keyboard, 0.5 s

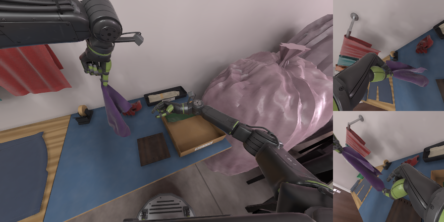R -57 435 395, -81 19 -55, -56 2 83, 12, tips 15 28 124, 15 66 126, 6 44 74, -10 40 66, -22 39 59. L -237 231 368, -20 96 -17, 65 0 -76, 0, tips 17 -45 125, 16 -55 126, 6 -45 63, -10 -43 56, -22 -42 50. Base. Head -3 46. Camera 1424, 0 72 69, 100 0 0

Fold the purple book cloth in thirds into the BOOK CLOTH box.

R> a39 r50 w26 i2 e2 l12
